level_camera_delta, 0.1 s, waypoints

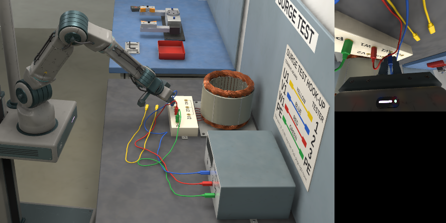R 62 1027 1786, 49 73 48, -70 0 72, 12. Base. Camera 1115, 2 52 86, 100 -5 0

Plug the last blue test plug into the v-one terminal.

R502500504500500500488 B500500500
